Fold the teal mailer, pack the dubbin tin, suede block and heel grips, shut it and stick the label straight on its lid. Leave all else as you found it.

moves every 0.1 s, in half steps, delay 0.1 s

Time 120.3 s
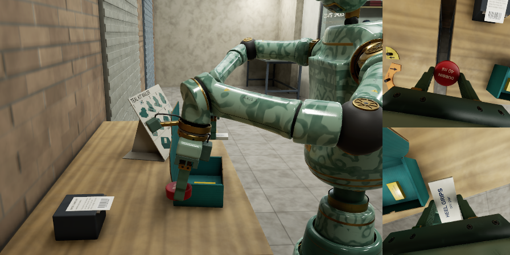C516 R522599563500600500507500600050e564518616 L494584414479598501507500600056e570539383

hold
hold
hold
B500498500
B498490500
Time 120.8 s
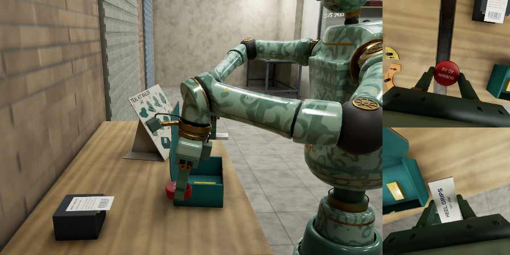C516 R522599563500600500507500600050e564518616 L494584415479598501507500600056e570539383

B496478501
B494469501
B494467501
B495473501
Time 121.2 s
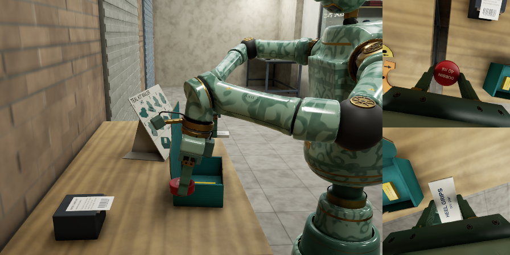C516 R524599571500600500507500600050e566518624 L496584423479598502507500600056e573539391

B497485501
hold
hold
hold
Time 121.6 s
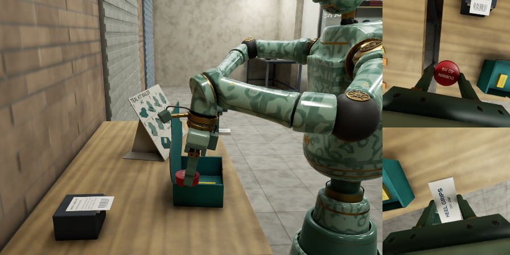C516 R526599578500600500507500600050e567518632 L498584430479598501507500600056e575539399

hold
R487502465 L510520524
R472502423 L518546542
R466504409 L519556549
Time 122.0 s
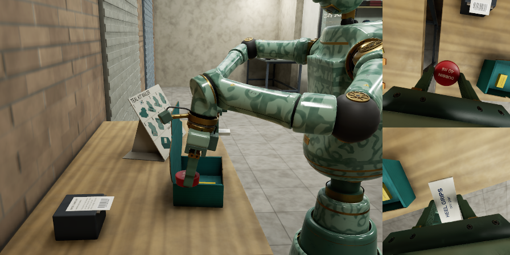C516 R524600573501600500507500600050e562519625 L500587433479598501507500600056e575541399

R466504412 L521554553500502500500
R467504413 L522550555499502501500
R467502413499502504500 L521546551
R466502412 L513530529
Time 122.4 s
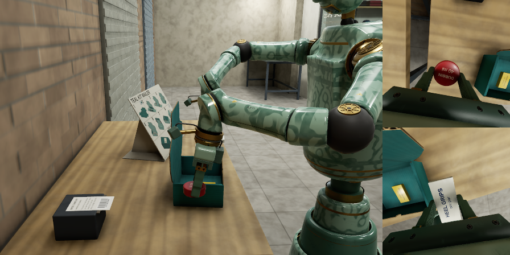C516 R517601556501600500507500600050e555520611 L503598443479598501507501600056e574546401

R466504412
R467504413
R470502419
R482502449
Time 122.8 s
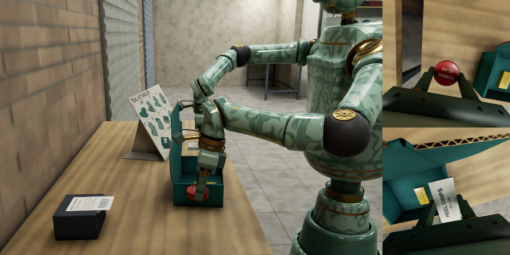C516 R510602536500600500508500600050e550524592 L505602447479598501508501600056e574548403

hold
hold
R500498503
hold
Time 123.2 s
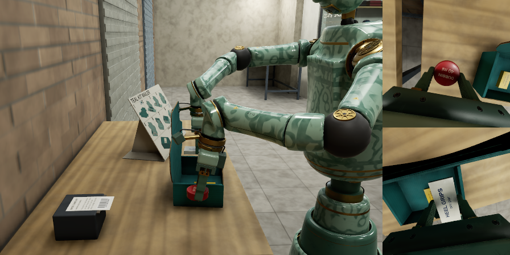C516 R507602530499600500508500600050e549525585 L505602447479598501508501600056e574548403

hold
hold
R500500500 L501500499
hold
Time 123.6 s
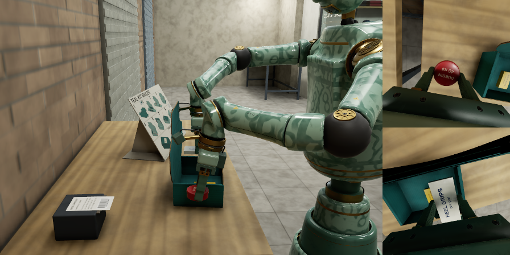C516 R507602530499600500508500600050e549525585 L505602447479598501508501600056e574548403

hold
hold
hold
R503534500
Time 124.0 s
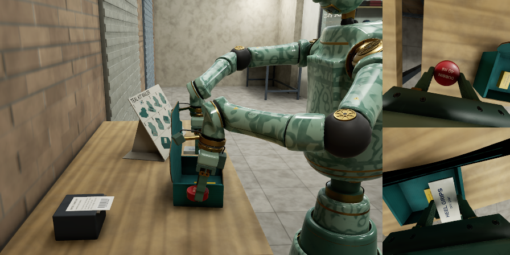C516 R507602530499600500508500600050e549526585 L505602446479598501508501600056e574548402

R504572499
R503586497
R503582497
R504576499
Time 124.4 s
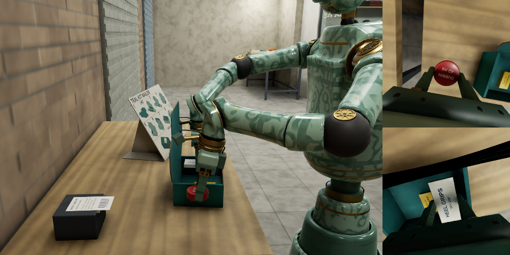C516 R507617529500600500508500600050e550534582 L505602446479598501508501600056e574548402

R503564500e511536480
R501542501
R501518501499500501510
R501506501499500501507
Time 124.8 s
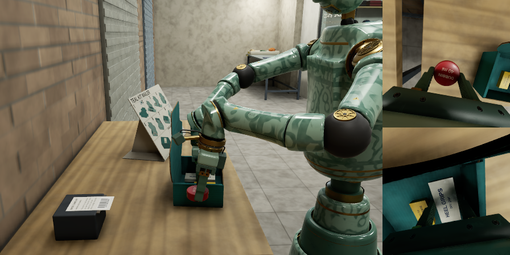C516 R508629529500600500508500600052e552542577 L505602446479598501508501600056e574548402

R501494501 L502498507
R500454500 L499500541
R500414500 L496500579
R502396507 L495498598
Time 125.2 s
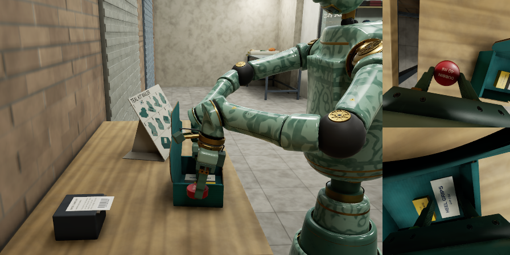C516 R507622529499600499508501600057e551540579 L505603453479598501508501600056e573549404

R503398514500498500500 L495500598
R503412525497482503500 L496500596
R506430537494464506500e504452568 L496500596
R507444548493452507500 L496500596
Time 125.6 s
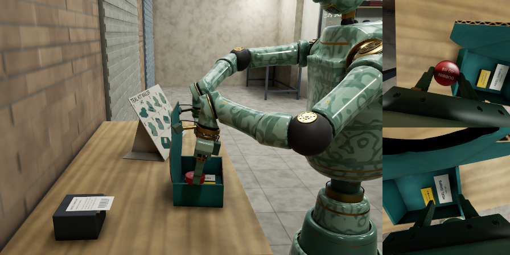C516 R508601534496600497494503600057e550524593 L503603477479598501507501600056e560553420

R508454552492448509497 L495504595
R507458554492446509500 L496522585
R507458554492446509500 L497542569
R508458552490446510500 L501568540
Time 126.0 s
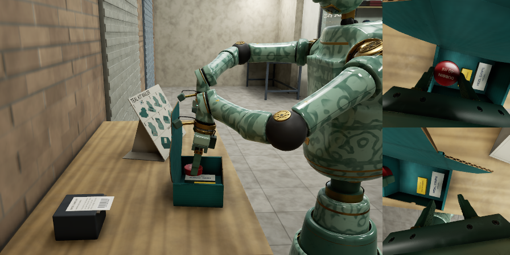C516 R510592545491599489459506591054e553522607 L502607494479598500507501600056e555555432

R509458554490446510500 L502584513
R507458554490446510500 L503586500
R501460551492446509497 L503574497
R485460541493446510500 L503548497
